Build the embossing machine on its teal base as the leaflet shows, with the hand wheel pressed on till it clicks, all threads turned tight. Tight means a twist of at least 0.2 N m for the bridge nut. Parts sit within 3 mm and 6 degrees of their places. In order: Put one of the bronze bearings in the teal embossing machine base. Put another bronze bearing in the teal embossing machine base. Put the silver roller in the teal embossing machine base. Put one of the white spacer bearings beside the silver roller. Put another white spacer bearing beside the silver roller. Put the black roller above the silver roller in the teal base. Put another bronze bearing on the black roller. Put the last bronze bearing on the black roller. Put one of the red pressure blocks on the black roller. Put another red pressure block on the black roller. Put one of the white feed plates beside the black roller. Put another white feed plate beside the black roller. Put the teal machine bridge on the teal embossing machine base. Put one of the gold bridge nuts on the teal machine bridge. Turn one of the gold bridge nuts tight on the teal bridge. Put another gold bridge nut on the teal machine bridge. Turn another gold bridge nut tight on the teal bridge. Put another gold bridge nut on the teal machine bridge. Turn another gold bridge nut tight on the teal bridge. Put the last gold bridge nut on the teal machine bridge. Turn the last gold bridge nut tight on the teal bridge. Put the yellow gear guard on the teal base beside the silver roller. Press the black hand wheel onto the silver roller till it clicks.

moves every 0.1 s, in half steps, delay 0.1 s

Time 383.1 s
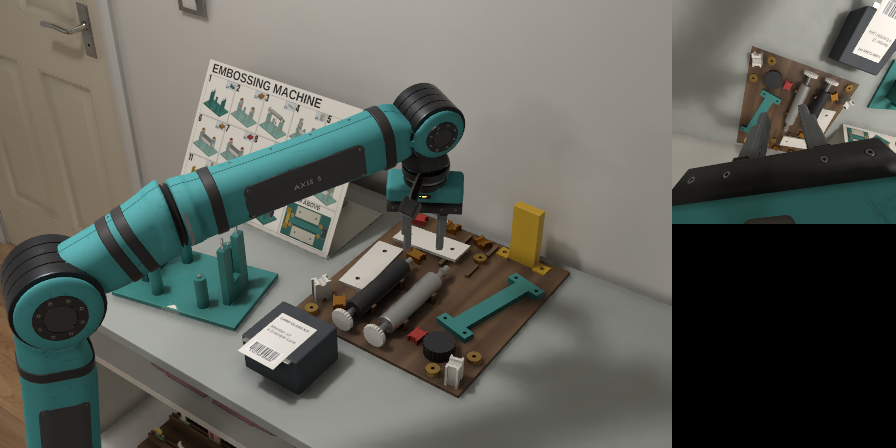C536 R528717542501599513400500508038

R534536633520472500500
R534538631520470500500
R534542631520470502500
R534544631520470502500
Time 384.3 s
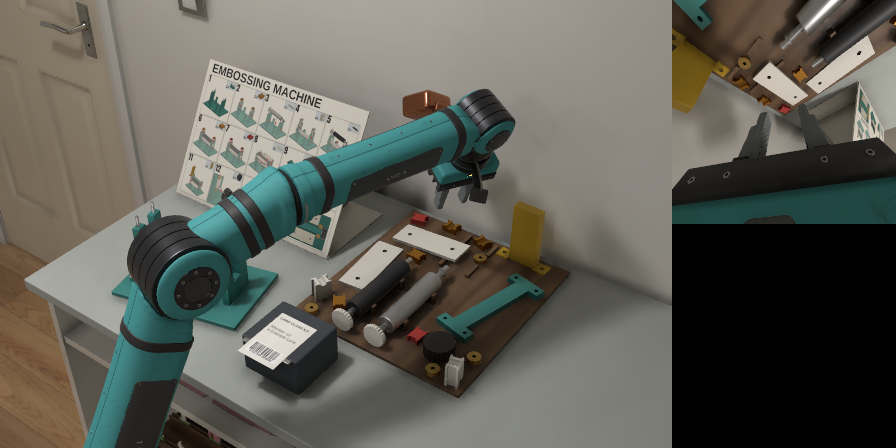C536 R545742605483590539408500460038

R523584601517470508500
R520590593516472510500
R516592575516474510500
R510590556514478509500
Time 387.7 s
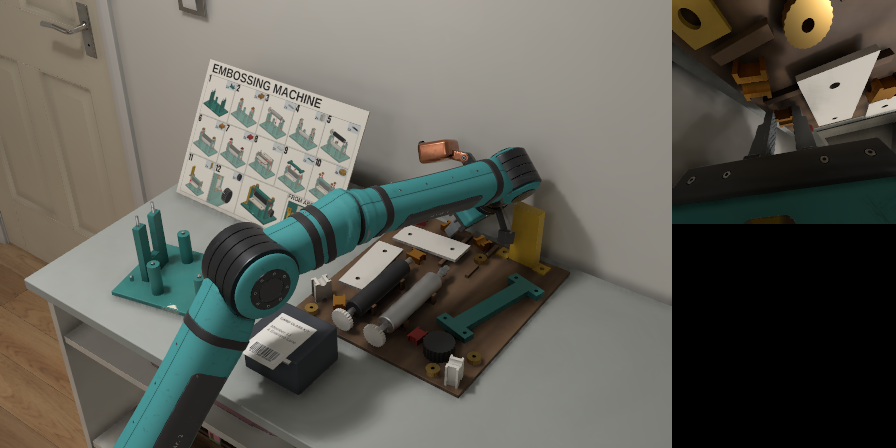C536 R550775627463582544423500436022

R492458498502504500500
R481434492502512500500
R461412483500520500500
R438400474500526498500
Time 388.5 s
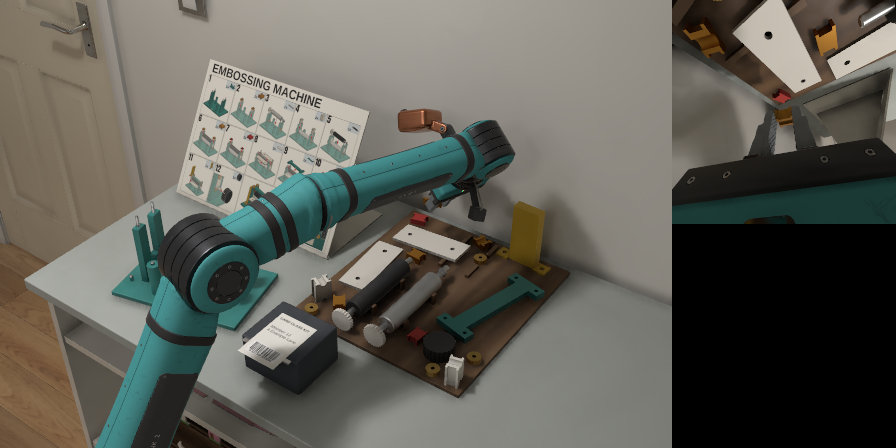C536 R536754622473582550412500453022

R390426453500532500500
R386430452500530500500
R384434450500530500500
R383438447500530500500
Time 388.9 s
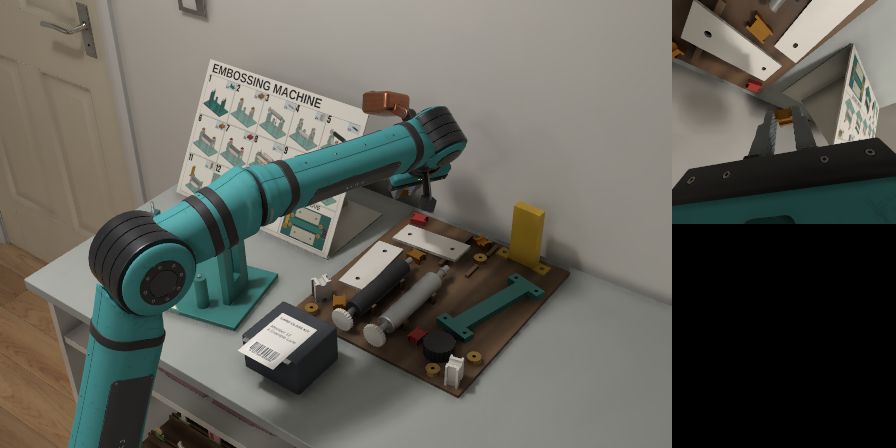C536 R519742614482582554405500469022

R381442447500532500500
R378446448500532500500
R378448448500532500500
R377454446500530498500
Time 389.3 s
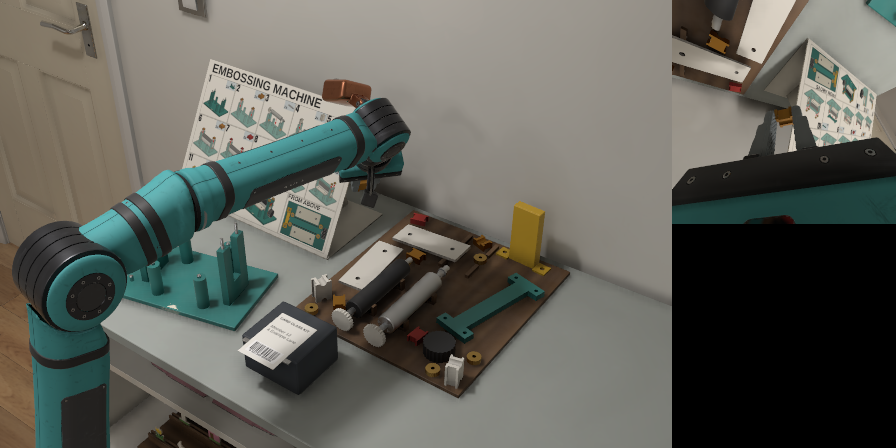C536 R500733606492582557401500487022

R377458444500530500500
R375462444500530500500
R375468444500532500500
R373476443500532500500
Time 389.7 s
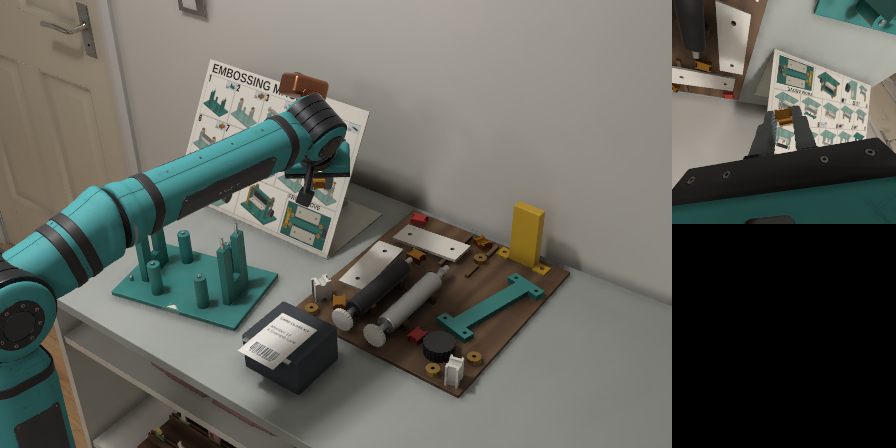C536 R480727598502582557400500504022

R371484443500532498500
R371496443502530498500
R375514444502530500500
R383536445502530500500
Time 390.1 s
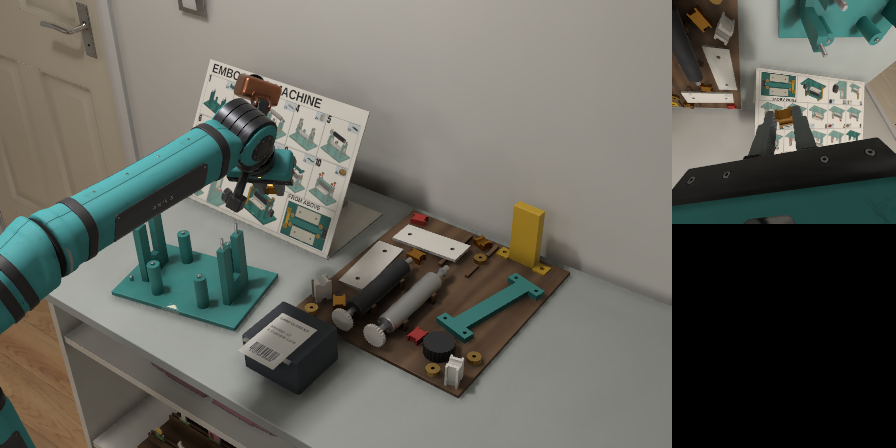C536 R459725589513582556403500523022

R404558454500530500500
R430578466500526500500
R458578478500520500500
R480566489500512500500
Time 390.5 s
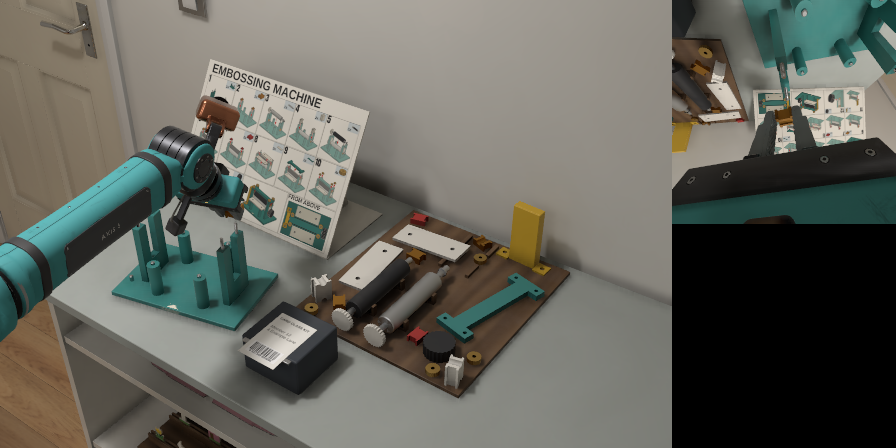C536 R444735582522582553408500538022

R491542494
hold
R498506498500502502500
hold
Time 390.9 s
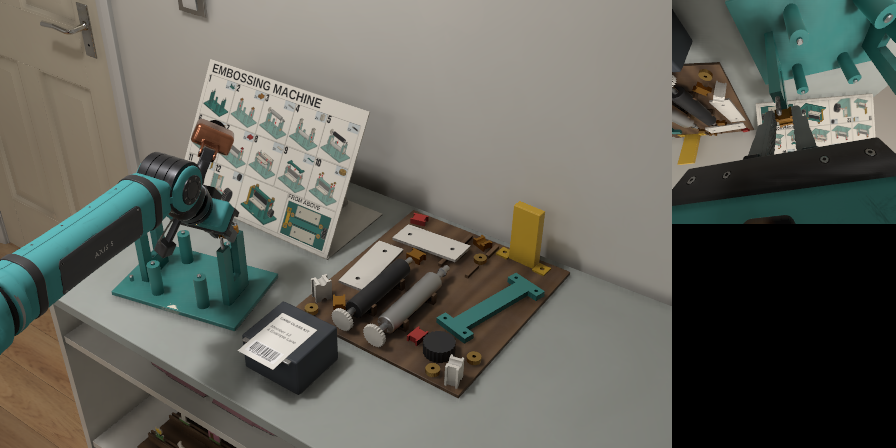C536 R442742581524582552409500542022

hold
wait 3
R501498496
hold
hold
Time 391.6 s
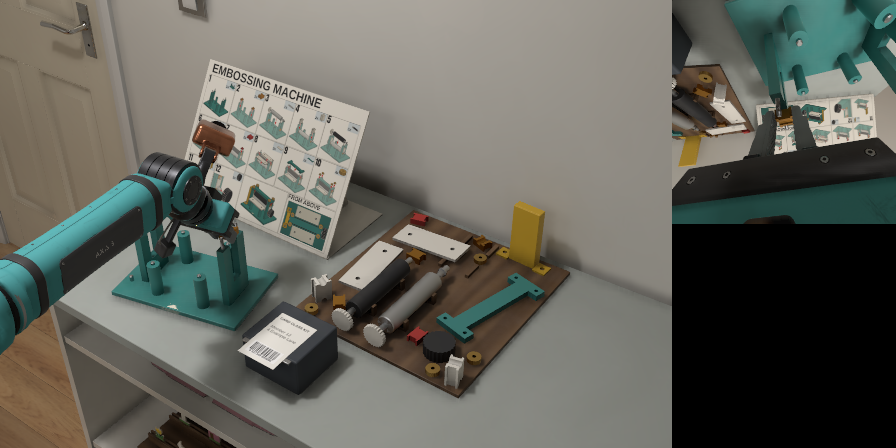C536 R443742581524582552409500542022

hold
R499502494
R498506489
R498508489
R500508492
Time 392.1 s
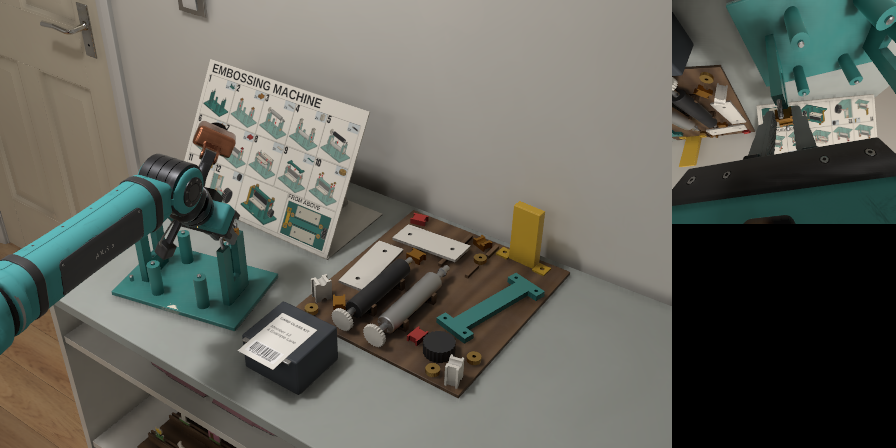C536 R443743580524582552409500542022

hold
hold
hold
R498498498
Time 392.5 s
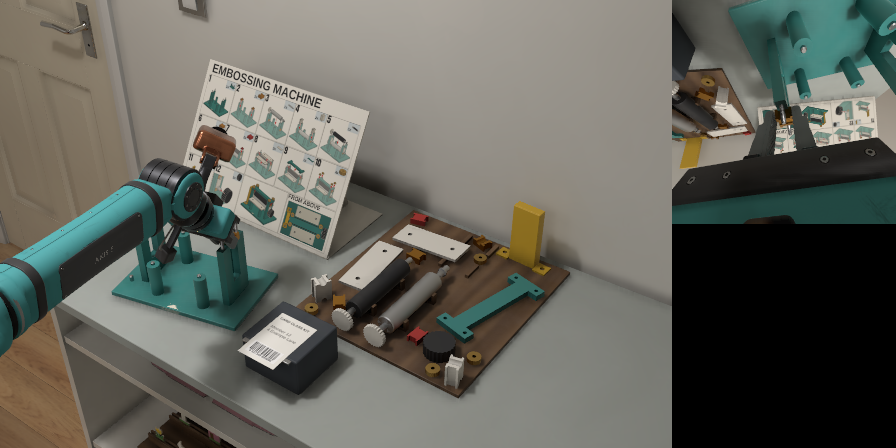C536 R443744580524582552409500542022

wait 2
R498504498
R498510498
R498518498
R498526498
R500540498
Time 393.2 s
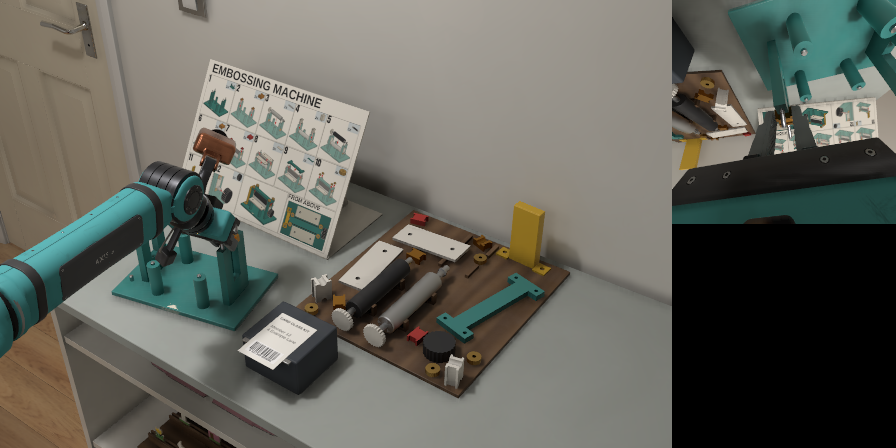C536 R443746580524582552409500542022

R500554498
R500566498
R498568498
R498558498
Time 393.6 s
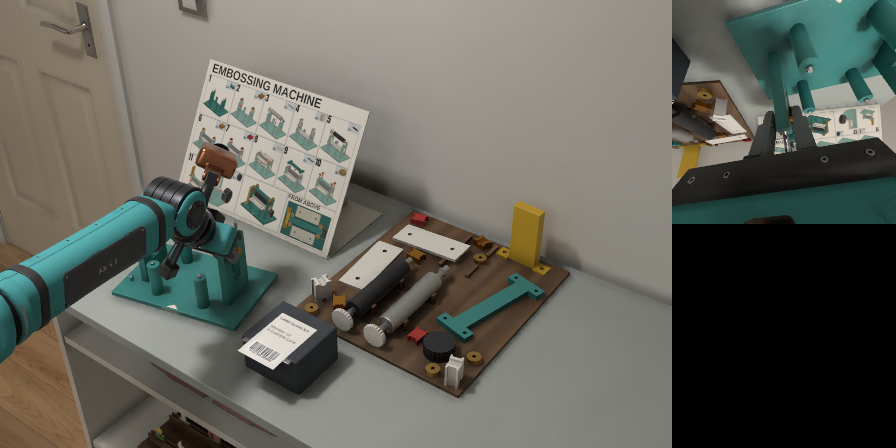C536 R443755580524582552409500542022

R498542498
R498526498
R498514498
hold
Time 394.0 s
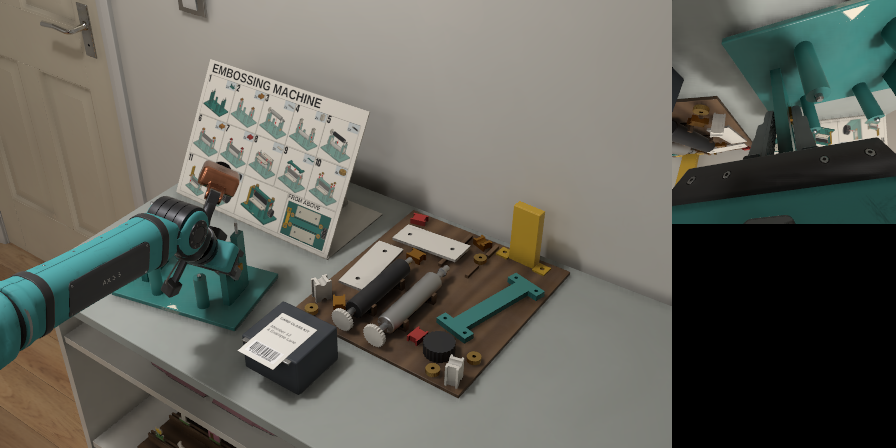C536 R443762580524582552409500542022

R500502498
hold
hold
hold
R498498498500500500510
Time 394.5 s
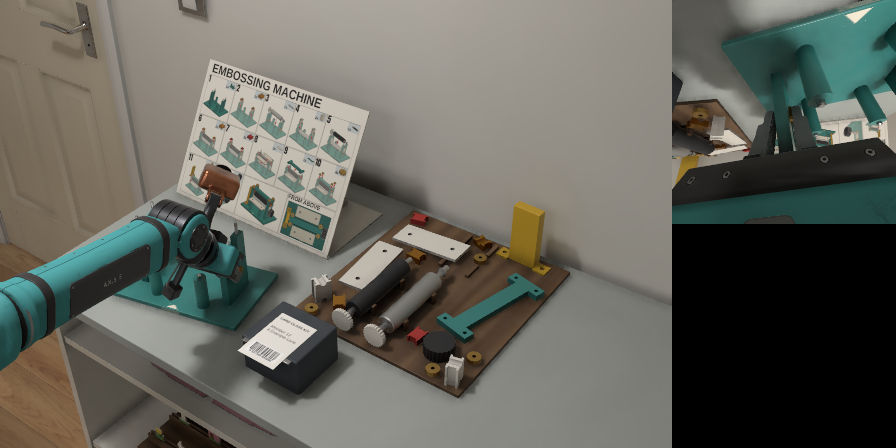C536 R443763580524582552409500542022

R498498498500500500509
hold
hold
R500492498
R498480498
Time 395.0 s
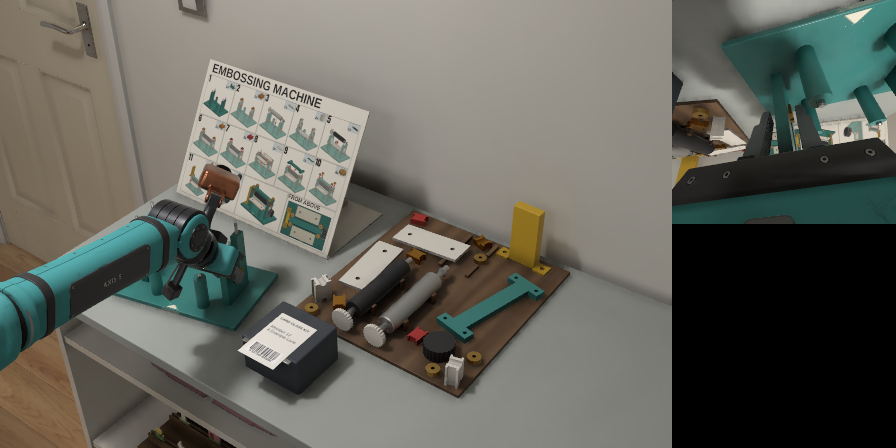C536 R443763580524582552409500542031

R498456498
R498426498
R502402498500498500500
R506388501498494500500
